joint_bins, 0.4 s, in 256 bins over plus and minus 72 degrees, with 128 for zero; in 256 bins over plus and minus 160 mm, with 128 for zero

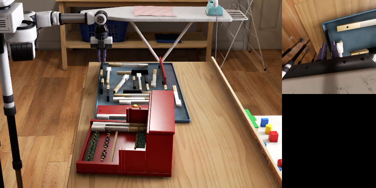R joints -102 94 88 104 85 91 88, 562 379 54, 0 -1 -100, 100 0 0, 15. Torso joints 601. Base. Camera 654 -1842 843, 5 91 -40, 100 -5 1

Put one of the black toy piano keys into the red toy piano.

128 126 130 128 130 126 128 34 128 128 128 128
